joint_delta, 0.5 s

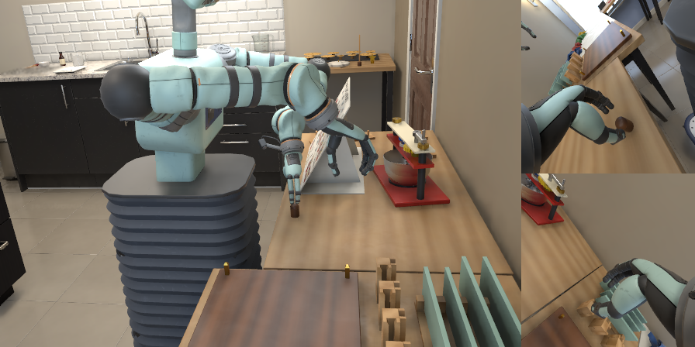R joints 52 107 -43 120 105 -57 42, 449 -370 253, 0 0 -100, 98 20 0, 39, tips 12 13 104, 20 65 105, 5 66 105. L joints 82 33 -93 123 56 -54 63, 302 -66 60, 0 0 -100, -26 97 0, 39, tips 13 -13 105, 20 -65 106, 6 -66 106. Torso joints 264. Base. Camera 438 -1272 605, -17 92 -36, 99 15 -7

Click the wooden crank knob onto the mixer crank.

R500500500500500500500499t500500500i500500500m500500500 L453482484460453519479482t500493500i500513500m500511500 B500500500
